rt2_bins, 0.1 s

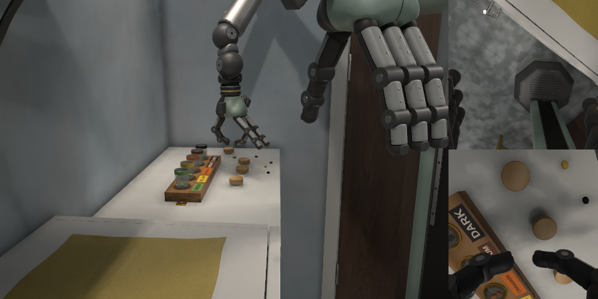R 221 -516 83, -1 1 -100, -56 83 2, 17, tips 0 -18 129, 23 102 130, 0 17 130, -23 102 129. L 432 219 289, 0 0 -100, 0 -100 0, 126, tips 0 76 145, 23 -74 147, 0 -74 147, -23 -74 147. Base. Camera 711 522 360, -40 -88 -25, -91 41 -2

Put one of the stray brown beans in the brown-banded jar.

0 110 126 126 129 129 129 220 128 128 128 128 127 128 128 128 128 128 128 128 128 128 128 128 128 128 0 128 128 128 128 128 128 128 128 128 128 128 128 128 128 128
